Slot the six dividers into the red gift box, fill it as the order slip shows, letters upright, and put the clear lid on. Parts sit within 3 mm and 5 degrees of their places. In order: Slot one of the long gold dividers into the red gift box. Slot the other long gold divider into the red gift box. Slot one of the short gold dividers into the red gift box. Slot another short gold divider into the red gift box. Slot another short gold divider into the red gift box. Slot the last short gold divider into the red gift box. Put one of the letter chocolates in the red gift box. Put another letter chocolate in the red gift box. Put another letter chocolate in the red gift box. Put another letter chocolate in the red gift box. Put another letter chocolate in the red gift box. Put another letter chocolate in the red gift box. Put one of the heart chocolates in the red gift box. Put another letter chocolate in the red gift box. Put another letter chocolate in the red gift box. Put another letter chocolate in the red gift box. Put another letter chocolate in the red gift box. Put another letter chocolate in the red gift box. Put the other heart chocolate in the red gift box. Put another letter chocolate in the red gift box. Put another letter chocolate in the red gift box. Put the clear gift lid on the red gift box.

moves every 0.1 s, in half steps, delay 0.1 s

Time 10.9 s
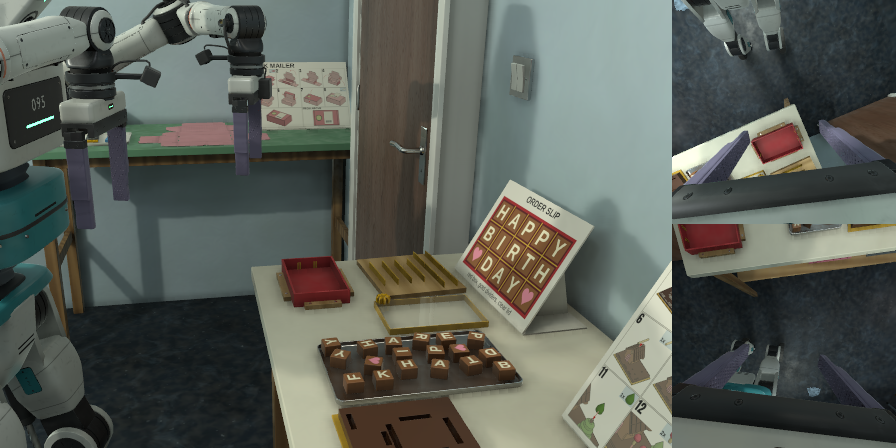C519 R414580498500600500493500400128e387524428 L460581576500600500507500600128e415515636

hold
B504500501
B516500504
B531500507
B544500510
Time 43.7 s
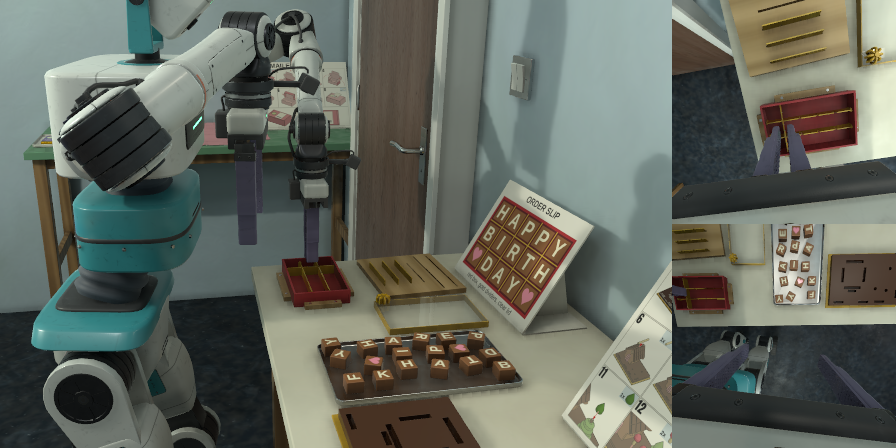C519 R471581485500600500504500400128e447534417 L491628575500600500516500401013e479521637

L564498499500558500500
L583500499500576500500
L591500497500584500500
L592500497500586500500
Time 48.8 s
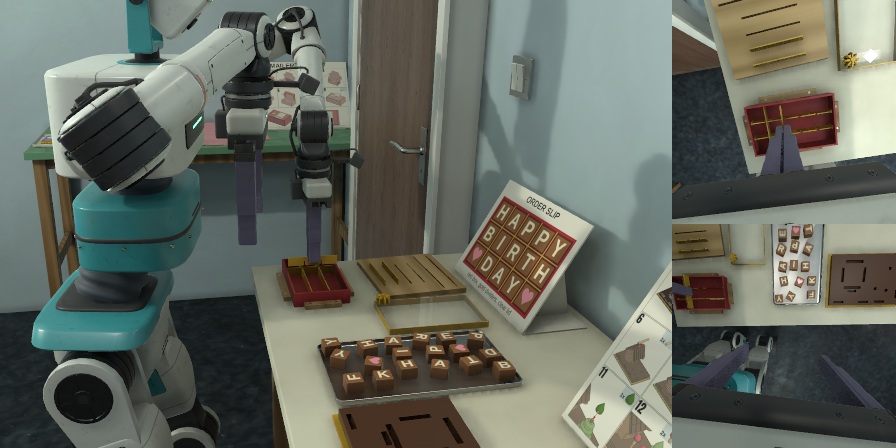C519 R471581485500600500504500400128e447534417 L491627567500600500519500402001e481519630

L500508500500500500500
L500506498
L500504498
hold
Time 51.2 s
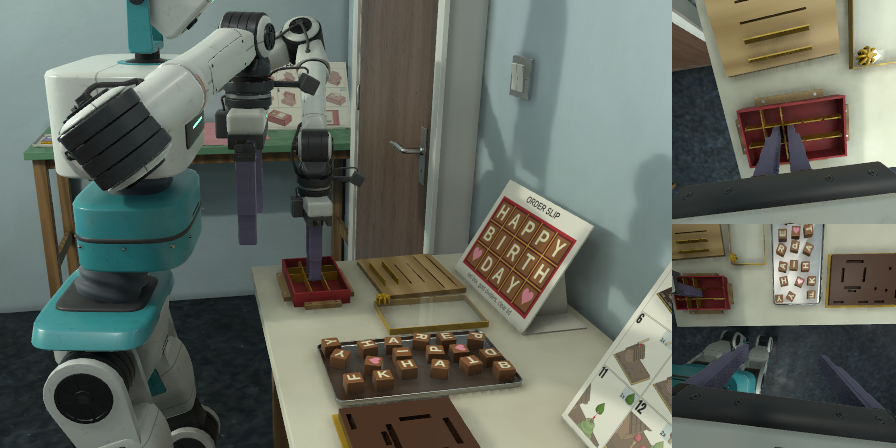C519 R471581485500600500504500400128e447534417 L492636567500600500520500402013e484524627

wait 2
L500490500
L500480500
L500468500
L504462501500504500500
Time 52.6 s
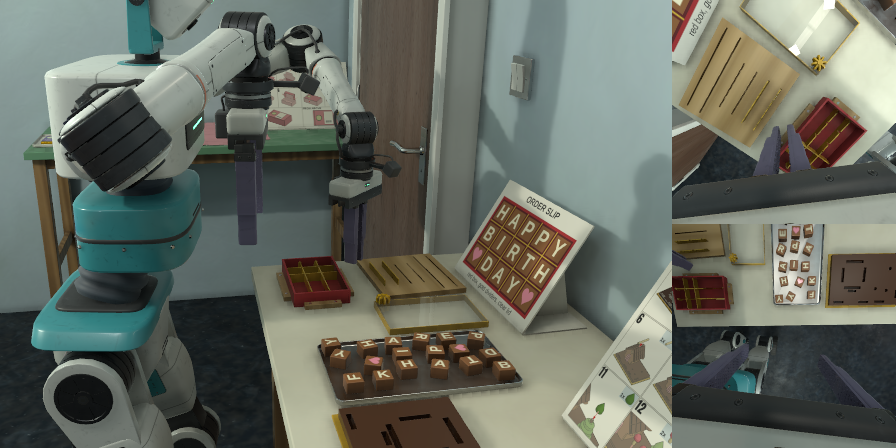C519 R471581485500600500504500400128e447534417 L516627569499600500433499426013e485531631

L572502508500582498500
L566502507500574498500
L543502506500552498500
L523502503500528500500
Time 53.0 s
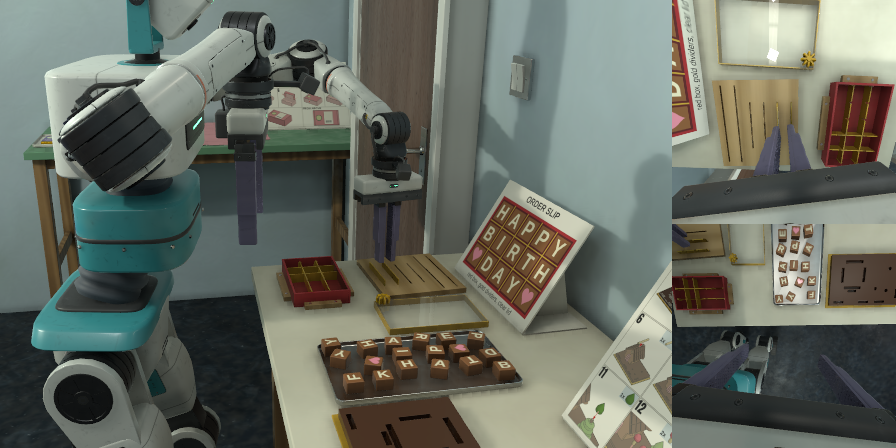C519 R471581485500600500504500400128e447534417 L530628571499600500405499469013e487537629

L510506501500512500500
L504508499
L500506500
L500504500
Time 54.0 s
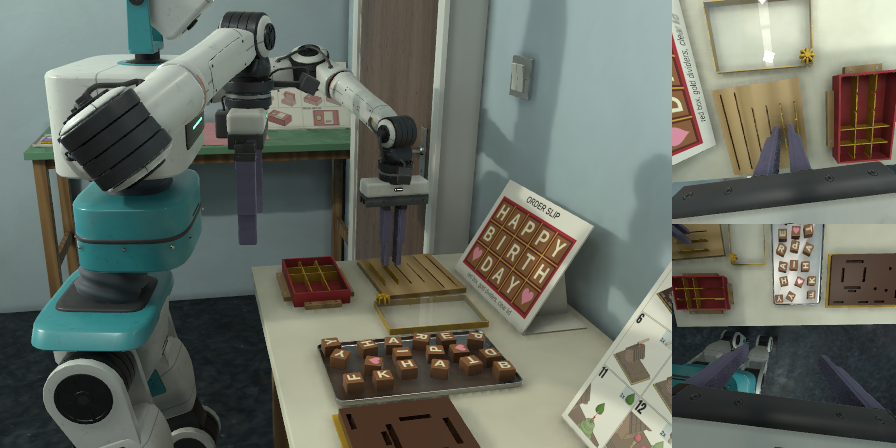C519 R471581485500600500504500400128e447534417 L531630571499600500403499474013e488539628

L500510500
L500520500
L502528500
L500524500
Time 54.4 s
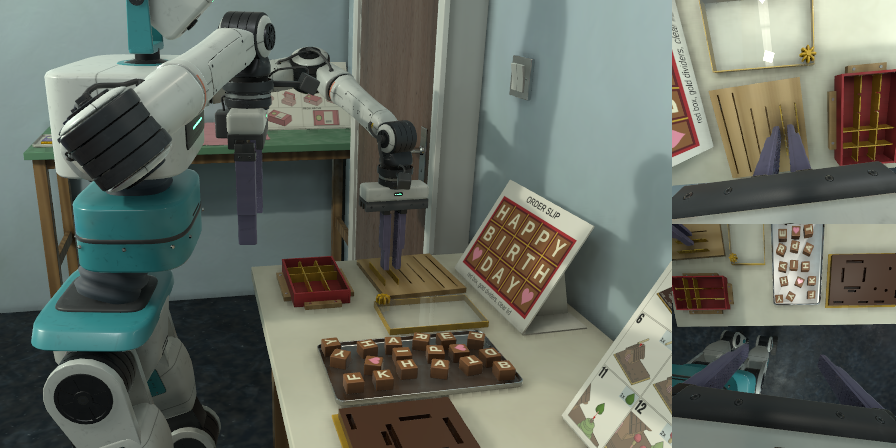C519 R471581485500600500504500400128e447534417 L531633571499600500403499474013e488540628

L500514500
hold
hold
L500500500500500498487
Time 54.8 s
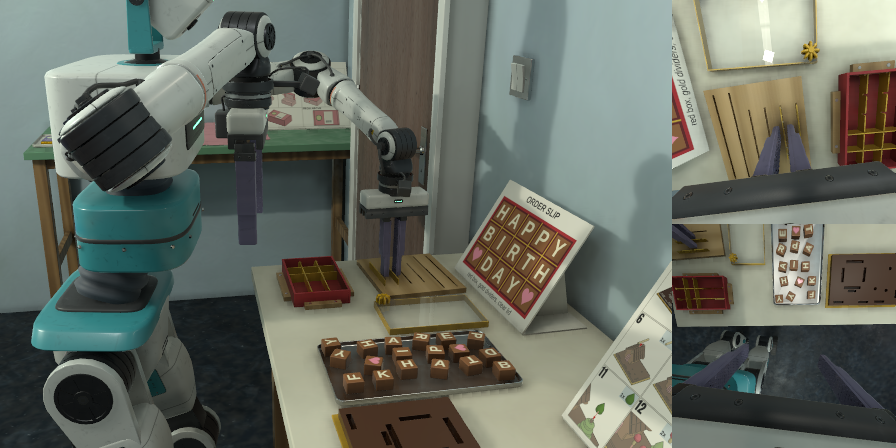C519 R471581485500600500504500400128e447534417 L531635571499600500403499474013e488542627

hold
hold
hold
L500500500
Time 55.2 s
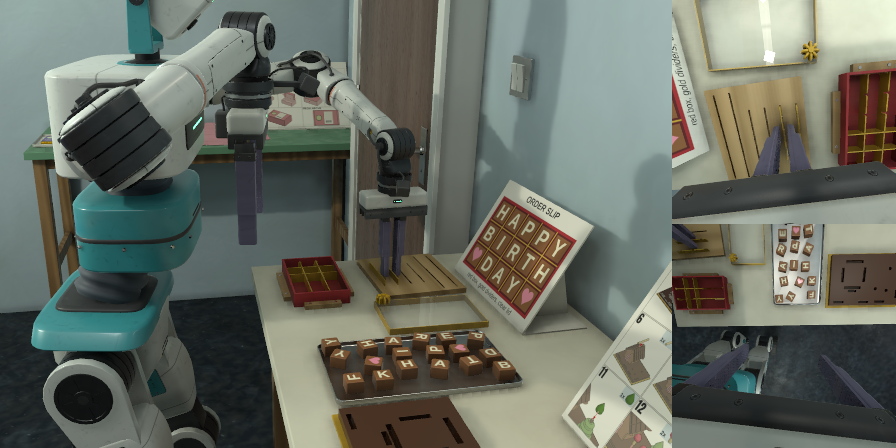C519 R471581485500600500504500400128e447534417 L531635571500600499403500474001e488542628

hold
hold
hold
L500490500500500500505
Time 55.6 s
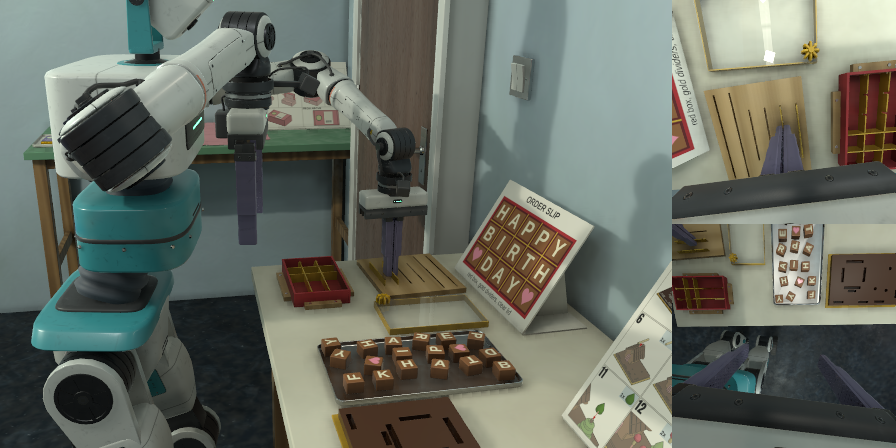C519 R471581485500600500504500400128e447534417 L531635571500600499403500474001e488542628

L500478500
L500462500500498500500e498474498
L496456499500496502500
L483468492500482502500
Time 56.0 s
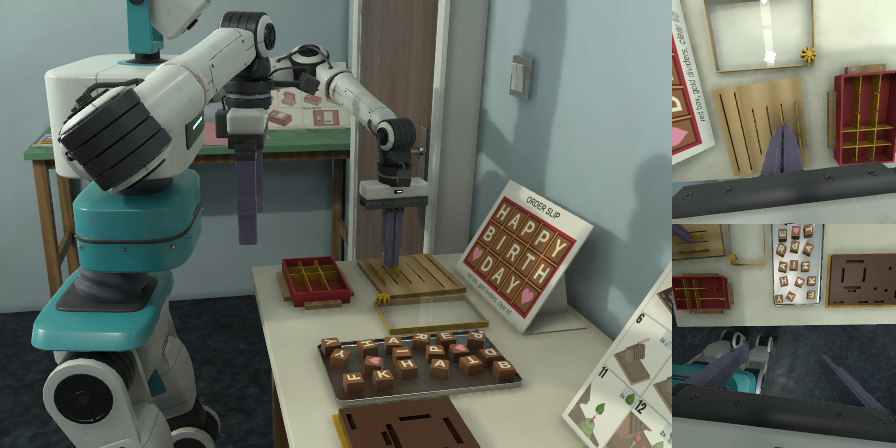C519 R471581485500600500504500400128e447534417 L531629571500600500404500473001e488538628

L466486489500462500500
L449494483502440500500
L434498477500424500500
L428500474500418500500
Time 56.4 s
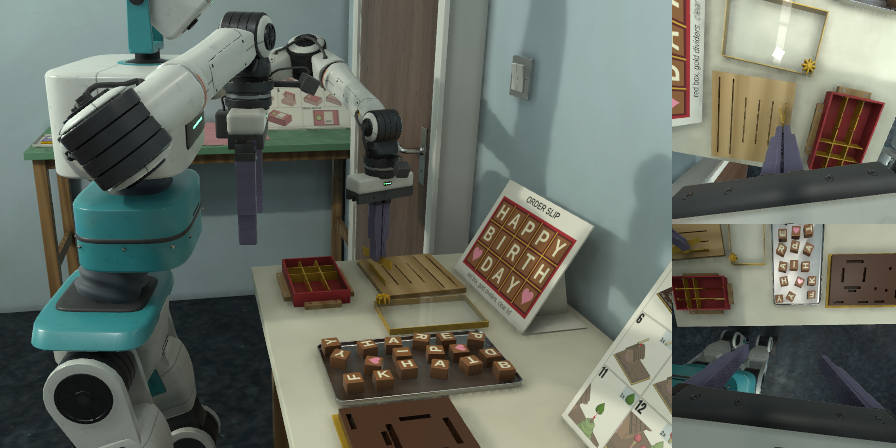C519 R471581485500600500504500400128e447534417 L520626567500600500424500435001e486532629

L426500476500414502500e493466491
L426500474500414502500e493462481
L426500474500414500500
L430502475500418500500
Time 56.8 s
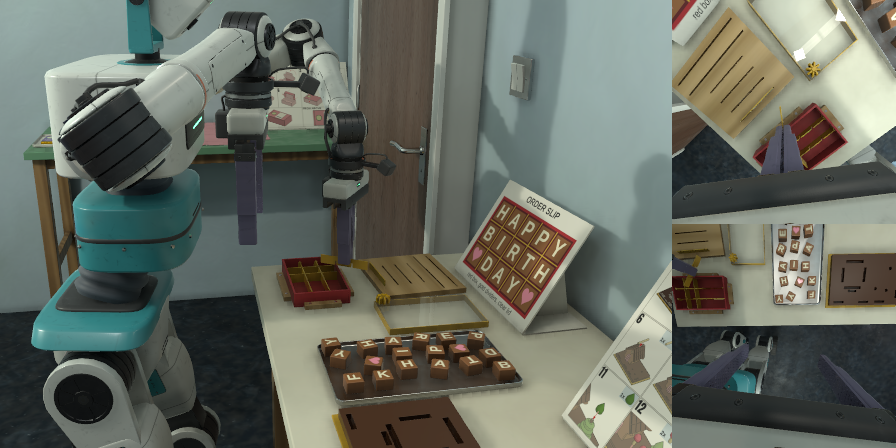C519 R471581485500600500504500400128e447534417 L503626562501600500479500402001e484523625

L438502478498428500500
L457502484498450502500
L477504493500472502500
L490508497500488502500
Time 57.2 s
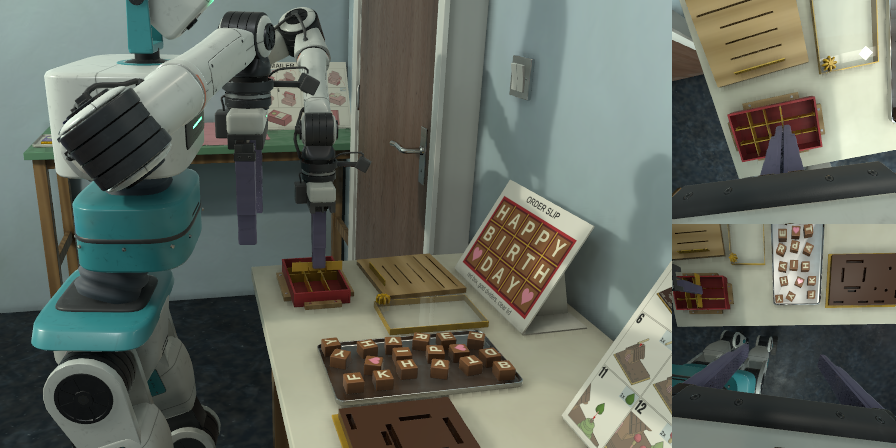C519 R471581485500600500504500400128e447534417 L494626558500600500516500401001e484520622

L498510498
L500508500
L500506500500500500500
hold
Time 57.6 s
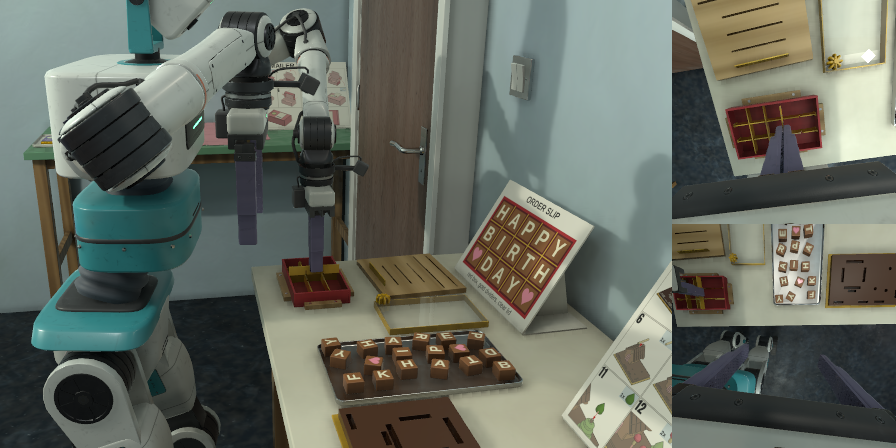C519 R471581485500600500504500400128e447534417 L493628558500600500520500402001e484521621

hold
L502500500
hold
hold
hold
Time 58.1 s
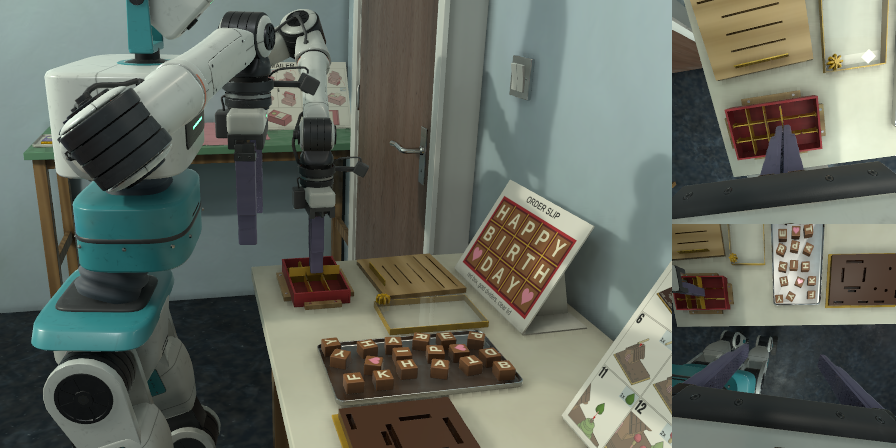C519 R471581485500600500504500400128e447534417 L493629558500600500520500402001e484521621

L500504500
L500508500
L500516500
L500522500
L498526500
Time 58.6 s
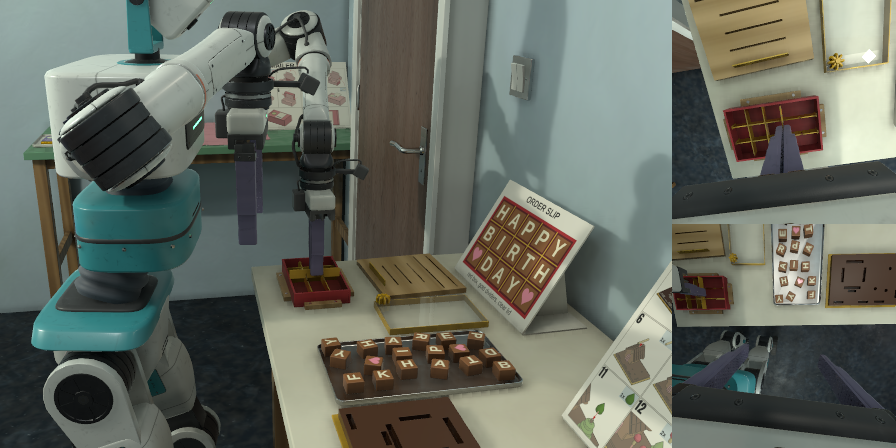C519 R471581485500600500504500400128e447534417 L493631558500600500520500402002e485522620

L498528500
L498522500
L498526500
hold
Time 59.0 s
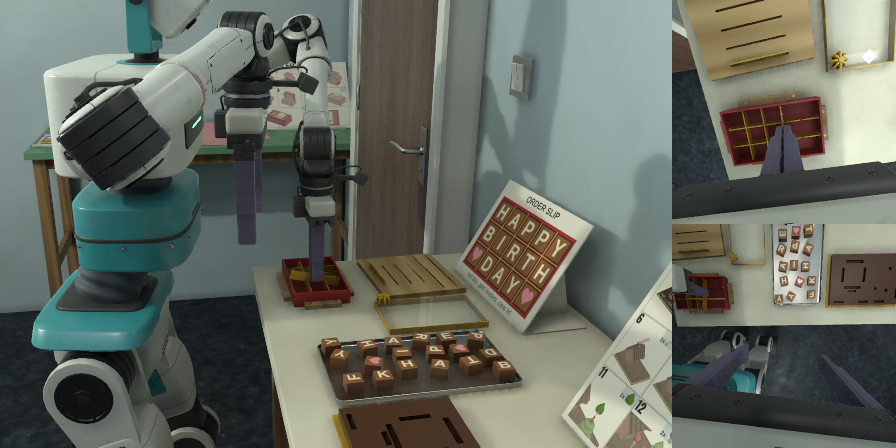C519 R471580485500600500504500400128e447534417 L493633558500600500520500402002e486523620

hold
hold
L496502501
L496492501500500500500
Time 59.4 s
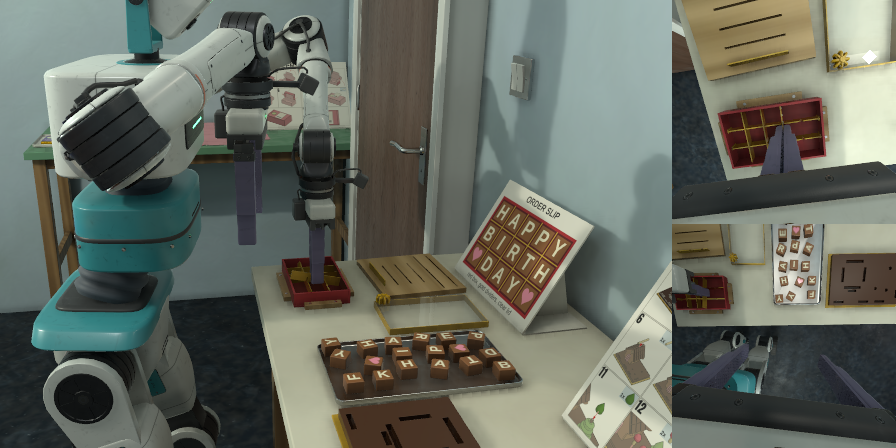C519 R471581485500600500504500400128e447534417 L494634558501600500520500402001e486524619

L496488503501500494500
L500486502502500488500
L502484500505500481500
L502482500505500477500e483454464
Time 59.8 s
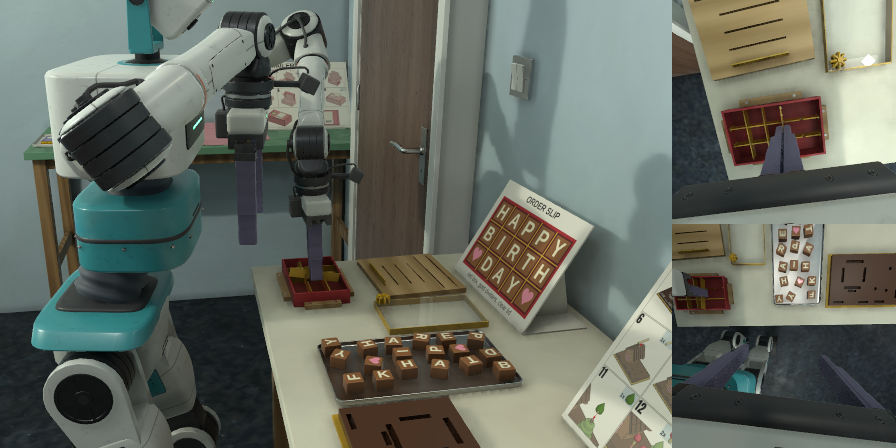C519 R471580485500600500504500400128e447534417 L493632558507600501520500402001e484519617

L502484500505500479500e483460466
L502488502504500483500
hold
hold
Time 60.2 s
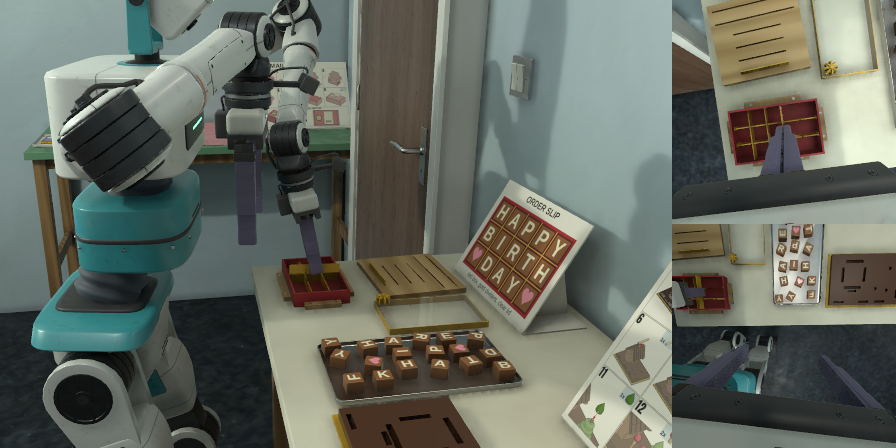C519 R471581485500600500504500400128e447534417 L494629558521598504519500402001e481513612

hold
L502506500501500496500
L504510499
L502506500500500498500
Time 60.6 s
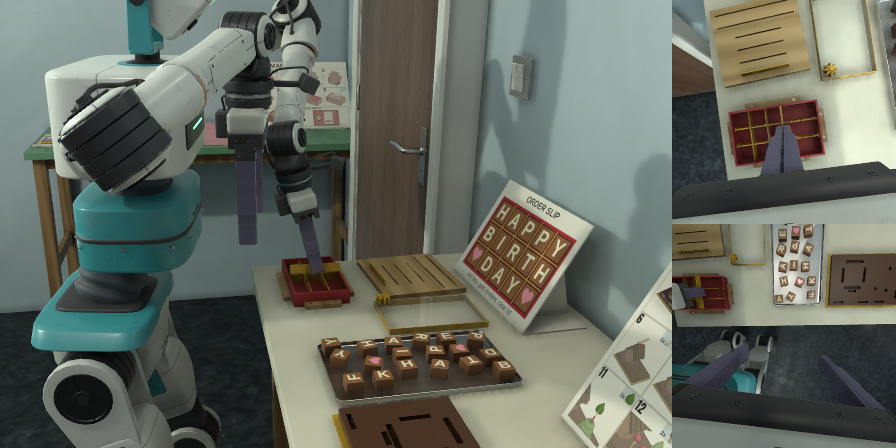C519 R471581485500600500504500400128e447534417 L494629558523597505519500402001e481513610

L500502500500500498500
hold
hold
hold
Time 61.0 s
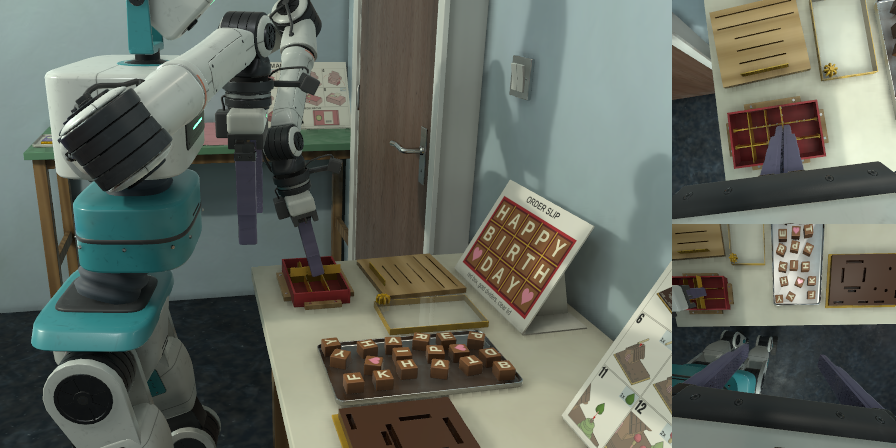C519 R471581485500600500504500400128e447534417 L494630558524597505519500402001e481513610

L500506500
L500514500
L500518500
L500520500
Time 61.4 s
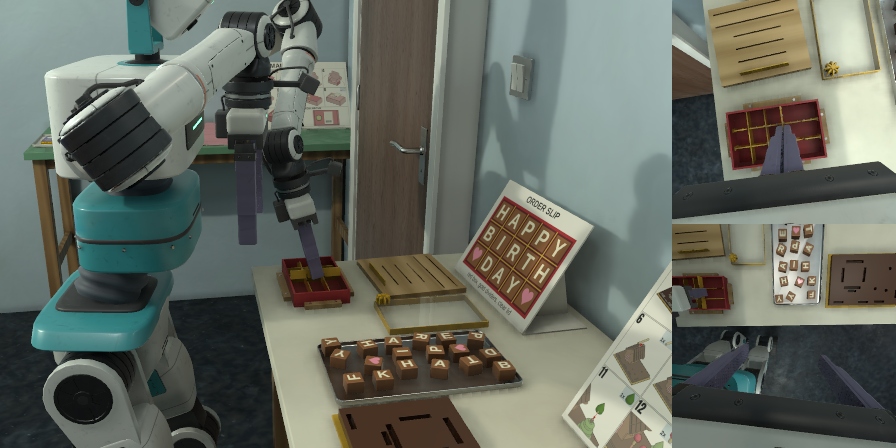C519 R471581485500600500504500400128e447534417 L494632558524597505519500402001e482514609

L500520500
L500520500
L500516500
L500512500
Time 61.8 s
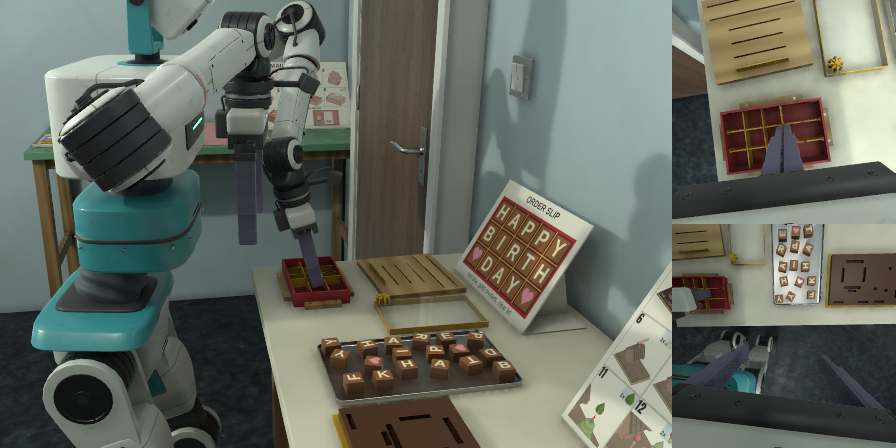C519 R471581485500600500504500400128e447534417 L494636558524597505520500402001e483517608

hold
hold
L500502500500498500512
L500500500
L500500500500500500500
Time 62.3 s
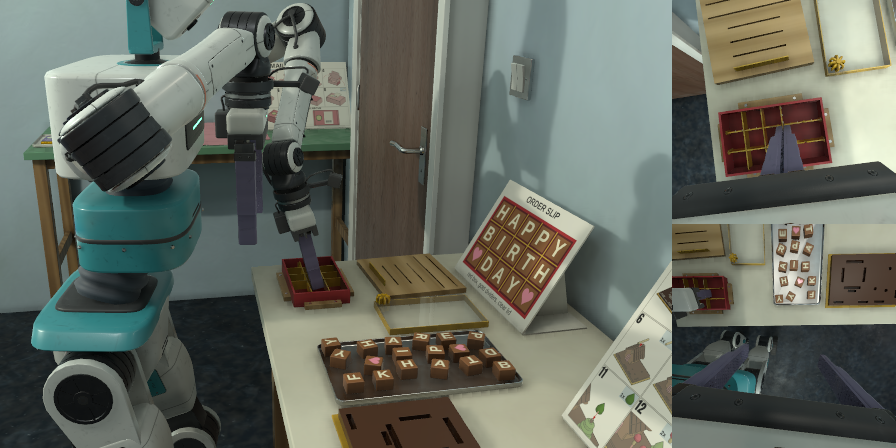C519 R471581485500600500504500400128e447534417 L494637558524597505520500402001e484518607

hold
hold
hold
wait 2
L498490500501500504500
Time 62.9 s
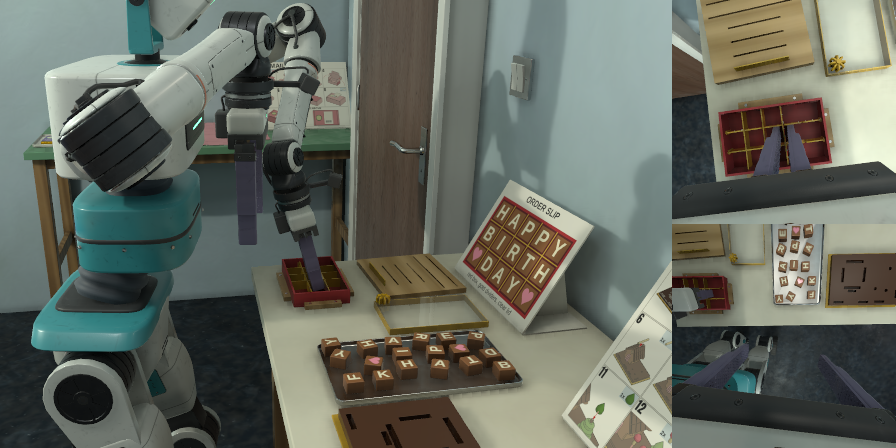C519 R471581485500600500504500400128e447534417 L494637558524597505520500402013e484518607

L498478500499500506500
L500462500497500508500e487474524
L500452500499504508500e486474528
L512466502501520508500e495492533
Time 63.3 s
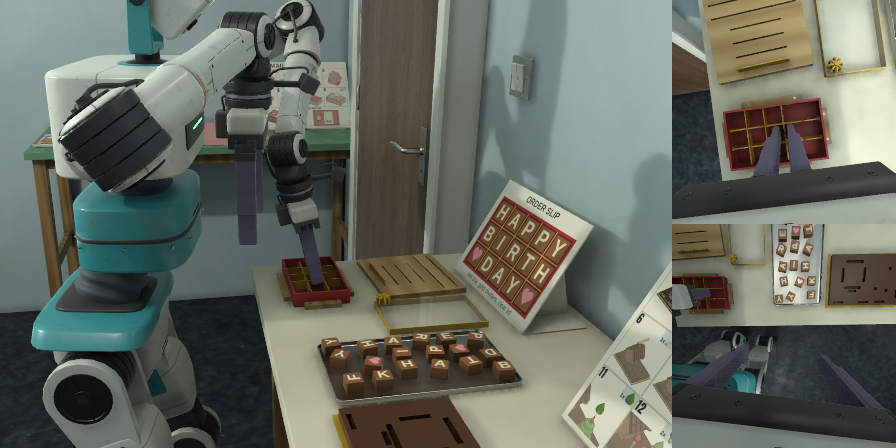C519 R471580485500600500504500400128e447534417 L494631558519598504520500402013e482513612

L525486509505536509500
L543496516508558511500
L555500521510576511500
L560502522509584509500
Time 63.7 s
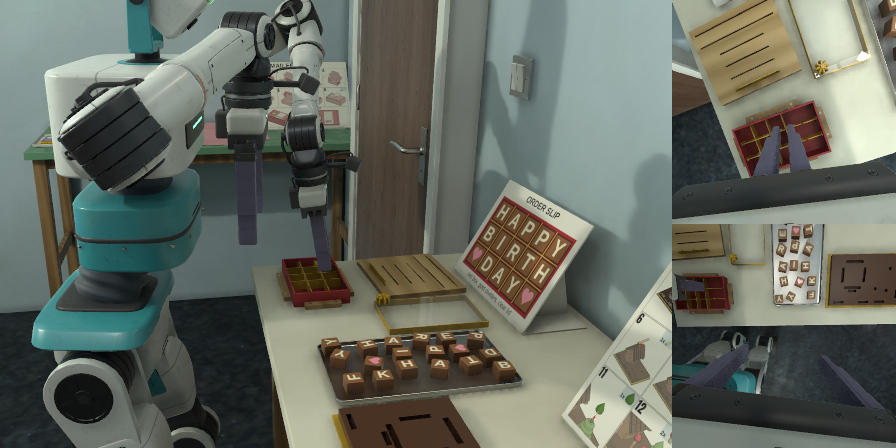C519 R471581485500600500504500400128e447534417 L499627560514599503492504400013e482516618

L560500522507586509500
L560500522505586509500
L562502522505586507500
L557500520503582508500
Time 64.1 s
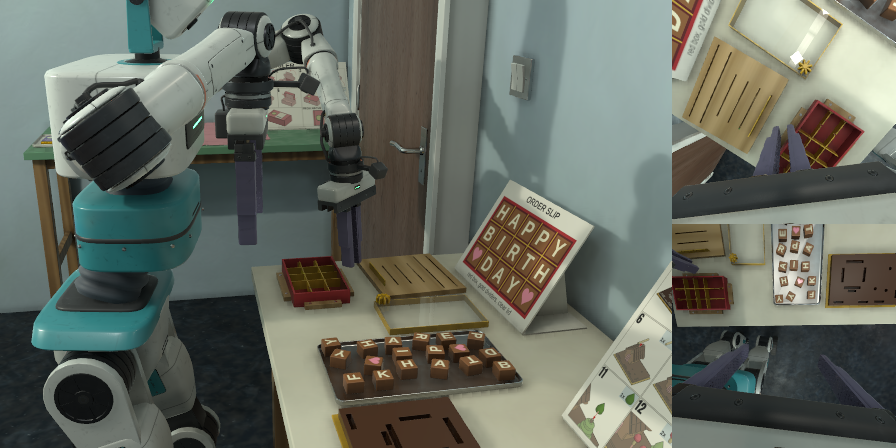C519 R471581485500600500504500400128e447534417 L513627565507600501434506425013e485524626

L551500519501574508500
L534502513501552506500
L517504508499528506500
L506506501499512504500
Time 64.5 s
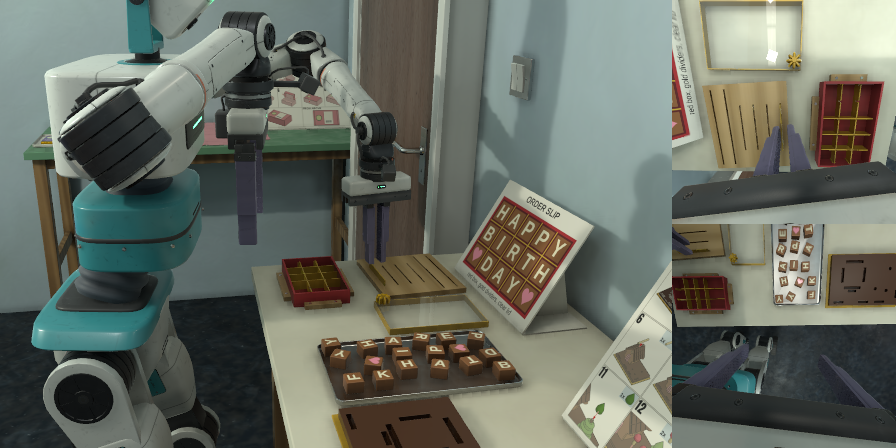C519 R471581485500600500504500400128e447534417 L524628569501600500404501471013e486533628

L502508500
L500508500
hold
L500502500
